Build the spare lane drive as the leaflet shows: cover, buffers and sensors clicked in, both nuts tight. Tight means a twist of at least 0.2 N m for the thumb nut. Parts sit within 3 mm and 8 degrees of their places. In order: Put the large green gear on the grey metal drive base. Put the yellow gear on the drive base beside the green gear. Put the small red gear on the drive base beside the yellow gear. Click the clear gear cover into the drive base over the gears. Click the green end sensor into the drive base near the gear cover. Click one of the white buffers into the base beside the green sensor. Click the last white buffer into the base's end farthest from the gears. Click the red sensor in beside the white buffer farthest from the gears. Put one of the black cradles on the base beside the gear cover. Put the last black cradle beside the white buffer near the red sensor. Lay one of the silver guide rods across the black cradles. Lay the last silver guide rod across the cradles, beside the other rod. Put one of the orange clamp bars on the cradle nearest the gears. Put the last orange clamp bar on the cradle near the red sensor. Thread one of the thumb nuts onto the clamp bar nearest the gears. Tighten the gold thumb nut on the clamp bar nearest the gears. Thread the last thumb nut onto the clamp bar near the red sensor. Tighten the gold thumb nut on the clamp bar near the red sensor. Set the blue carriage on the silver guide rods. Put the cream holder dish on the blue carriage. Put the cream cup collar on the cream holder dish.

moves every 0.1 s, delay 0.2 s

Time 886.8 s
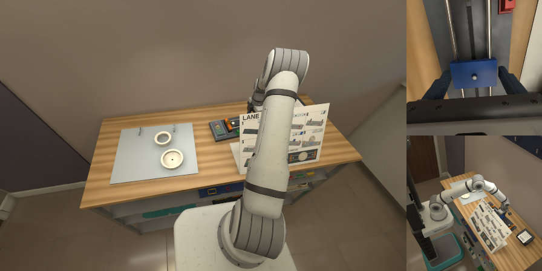C551 R572677422501600501526500403085e553559352 E491552

R463476484500499500500
R450485478
R444494475500499500460
R442499474500498501460
R442501474500498501460
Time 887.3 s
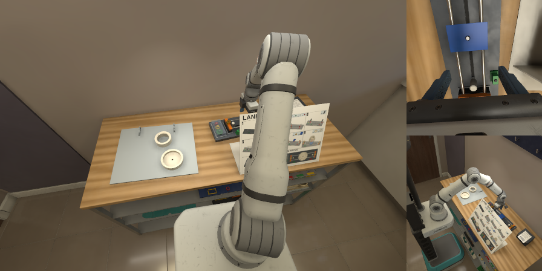C551 R553666414501600501527501404085e542546345 E491552

R442501474499498501460
R442501474499497500460
R442501475500497500466
R442501475500498501500
R442501474499498501500
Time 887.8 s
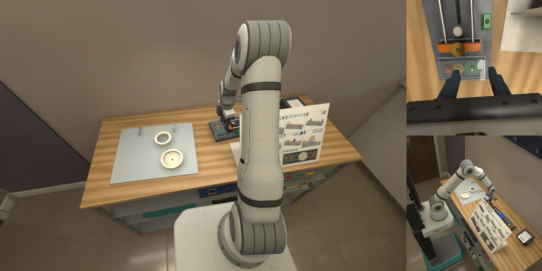C551 R522667400501600501531501405041e527539338 E491552

R442501474499497501500
R442501474
R442501475500498501500
R442501475500498501500
R442501475500498501500
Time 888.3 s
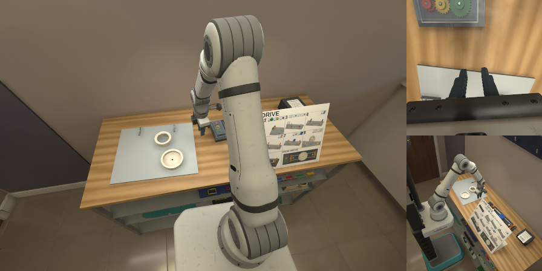C551 R492668386500600501535501406025e511537332 E491552

R442501475500498501500
R444502476500498500500
R452506479
R461510482
R475513488
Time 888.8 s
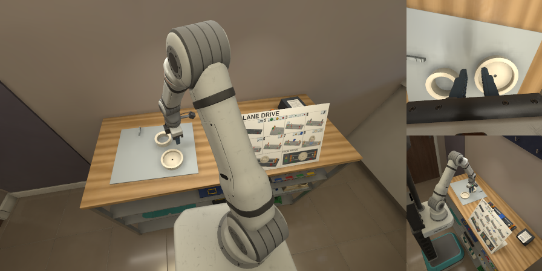C551 R463669374501600501538501407025e495538326 E491552

R486513494
R494509498
R498503500500499501500
hold
R501500500
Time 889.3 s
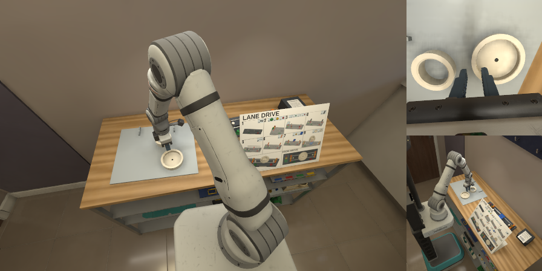C551 R455674370500600501538501408025e489541326 E491552

R501502500
R501508500
R502515501
R502519501
R501520501
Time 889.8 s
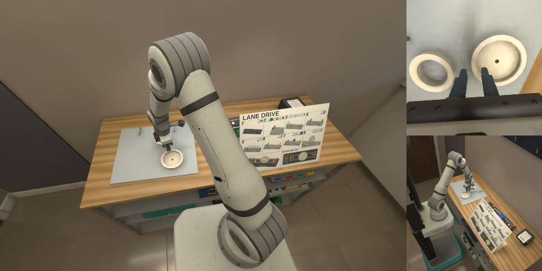C551 R456677371500600501539501408025e489543328 E491552

R501517500
R500512500
hold
hold
R500500500500500500475
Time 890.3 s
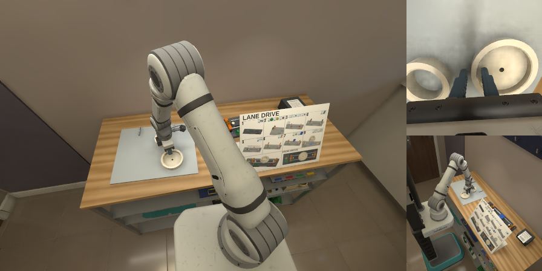C551 R456685371500600501538501408025e486548331 E491552

hold
R500500500
hold
hold
hold
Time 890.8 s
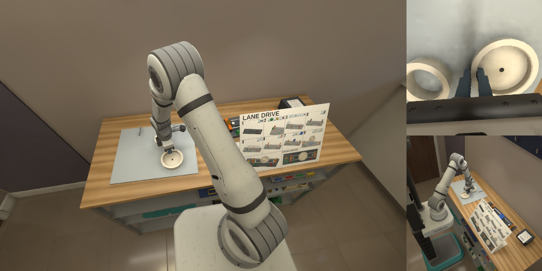C551 R456685371500600501538501408011e486548331 E491552

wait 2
R500487500
R502473501
R509458504500499500500
R518453509499498500500
R532461519499496500500
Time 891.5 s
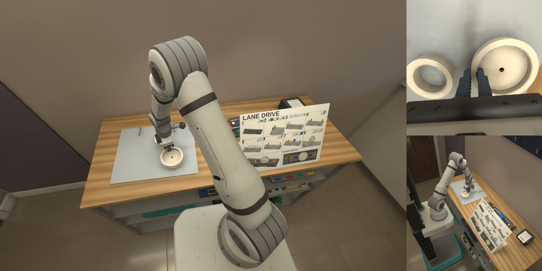C551 R458675372500600501539501408011e490542327 E491552

R546476526500495500500
R554489530500494500500
R556496531500494499500
R556500531500494499500
R556501531500493499500
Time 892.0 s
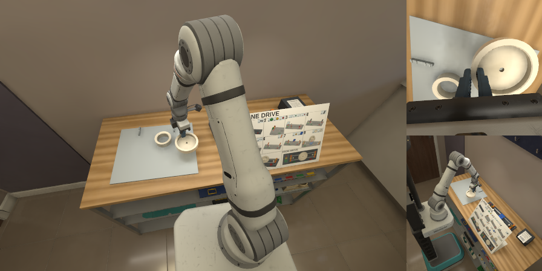C551 R480663384499600500547501412011e506535328 E491552

R556500531500493500500
R556500531500493500500
R556500531500493499500
R556500531500492499500
R556500532500493499500
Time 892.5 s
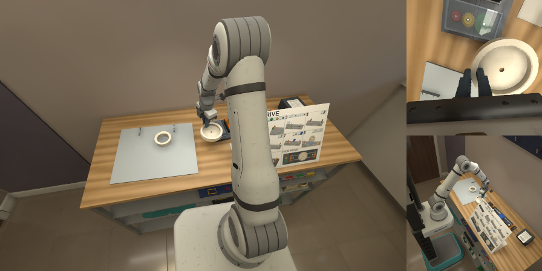C551 R509664401499600500558501419011e521539337 E491552

R557500531500493499500
R556500531500494500500
R556500531500494500500
R555500531500495499500
R553501530500496499500
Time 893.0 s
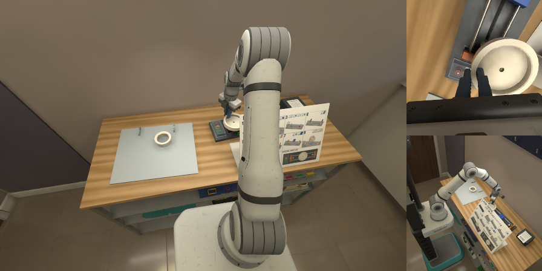C551 R539664417499600500568501426011e536546346 E491552

R547503526
R539505521
R527508514
R516510509
R507507504
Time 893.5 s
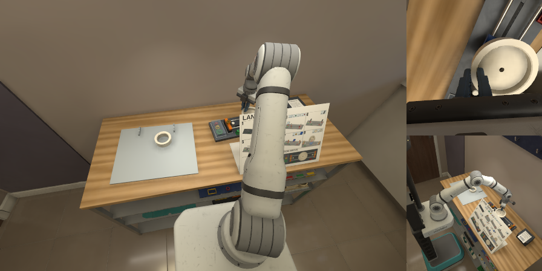C551 R561666430499600500570500429011e547557353 E491552

hold
hold
hold
hold
hold
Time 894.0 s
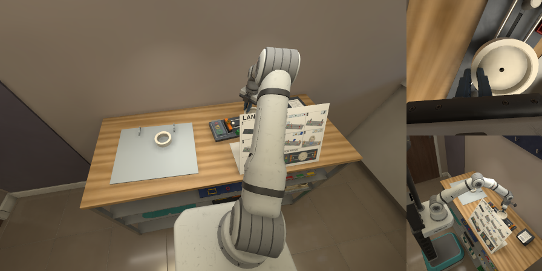C551 R563668431500600500570500429011e548559354 E491552

R500500500
R500503500
R500505499
R500506499
R500505499501499500500
R500505500
R500505500
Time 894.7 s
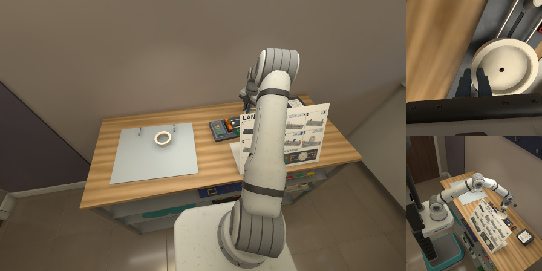C551 R563670431499600500570500429011e549560355 E491552

R500505500
R500504500
hold
hold
R500501499500500500510
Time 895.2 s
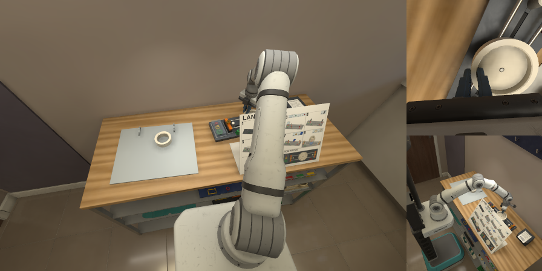C551 R563672431500600501571501429011e549561355 E491552

R500501500500501500508
hold
R500500500
hold
hold
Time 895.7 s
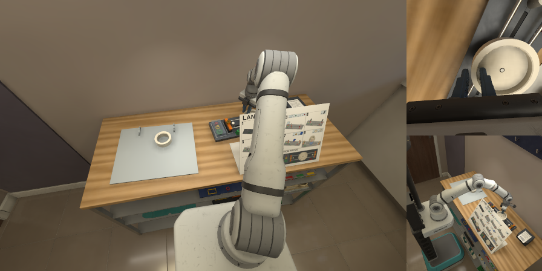C551 R563673431500600500570500429019e549562355 E491552

hold
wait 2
R497490499
R491481497
R474482491500499500500
R457491484500498500540
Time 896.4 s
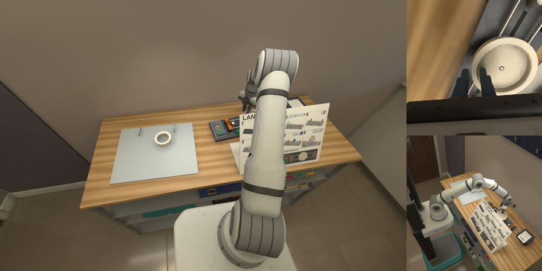C551 R561669430500600501570501429019e547559354 E491552

R446498481500497500540
R443500480500495500540
R442500480500494500540
R442500481500494500540
R442501481499494501540
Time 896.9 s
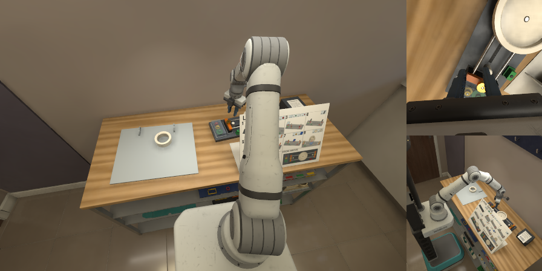C551 R535667421500600501575501434038e534550349 E491552

R443501481499493501540
R443501480500493500540
R442501480500492500539
R442501480500492501500
R442501480500492501500
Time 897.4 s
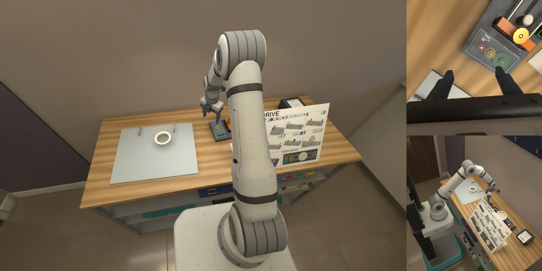C551 R505667411500600501583500444083e518546344 E491552

R443501480500493500500
R442501480500493500500
R442501480500493501500
R443501481500494501500
R444501481499495500500
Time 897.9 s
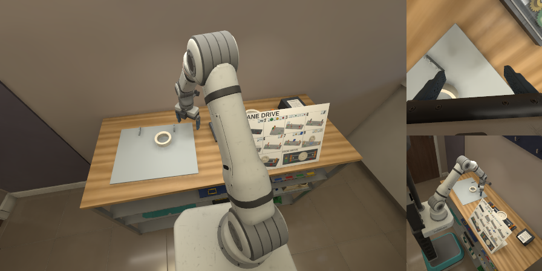C551 R474668400500600501590501455104e502546338 E491552

R446503482499495500500
R453506484
R463509487500498501500
R476512491
R487514496
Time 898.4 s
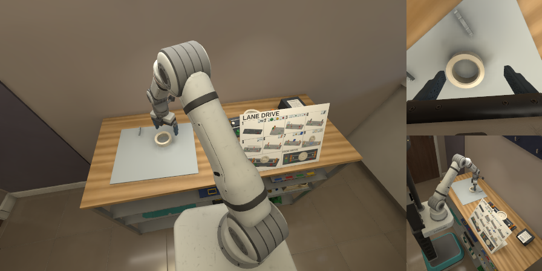C551 R449671391500600500592500462104e488550335 E491552

R495510498
hold
hold
hold
R500510500
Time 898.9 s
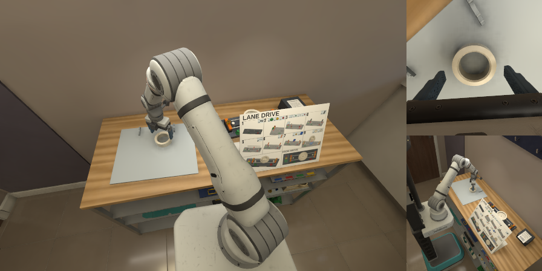C551 R445675390499600500593501462104e485553335 E491552

R500520500
R500522500
R499516500
R500508499501499500500
hold
